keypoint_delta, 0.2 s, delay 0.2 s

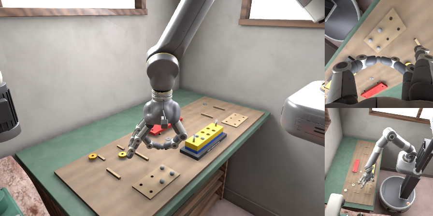R -2 410 608, 0 100 0, -100 0 -2, 8, tips 0 -18 157, 30 102 173, 0 14 159, -30 102 173. Base. Camera 516, 0 40 92, 100 0 0

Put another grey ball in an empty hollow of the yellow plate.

R567483573493499499510499500t500510495i500496501m500484491r500494503
